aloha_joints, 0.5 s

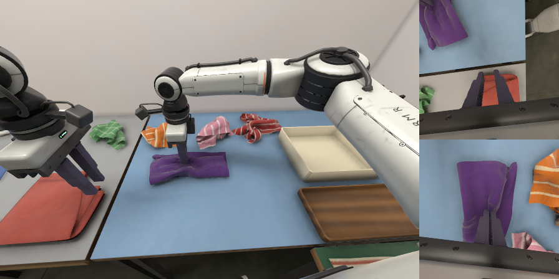R joints 101 12 -103 78 102 -82 -14, 501 -26 33, 0 0 -100, 98 -21 0, 3. L joints 127 43 -119 111 -65 80 -43, 414 194 108, 0 0 -100, -98 20 0, 24. Torso joints 212. Base. Head -15 42. Camera 150 -22 428, 72 -19 -67, -26 -97 0
[2.219, 0.746, -2.075, 1.935, -1.142, 1.388, -0.743, 0.19, 1.754, 0.209, -1.790, 1.362, 1.785, -1.431, -0.245, 0.02, 0.212, 0.000, 0.000, 0.000, -0.263, 0.732]

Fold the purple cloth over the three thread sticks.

[2.220, 0.746, -2.075, 1.935, -1.142, 1.388, -0.743, 0.19, 1.764, 0.213, -1.781, 1.368, 1.790, -1.445, -0.243, 0.03, 0.212, 0.000, 0.000, 0.000, -0.264, 0.732]
